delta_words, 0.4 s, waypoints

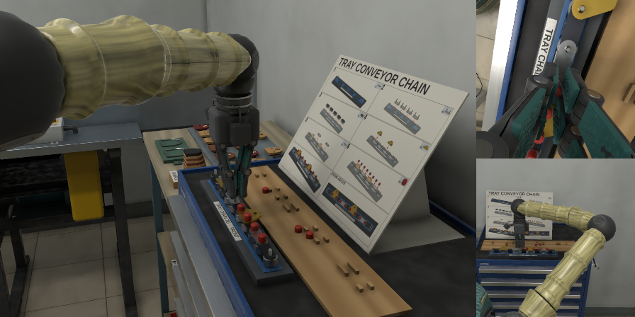R -10 364 833, 0 100 0, 96 0 29, 7. Camera 1400, 0 35 94, 100 1 0

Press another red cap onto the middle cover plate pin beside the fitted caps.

R down 4 tipright 1 close 7
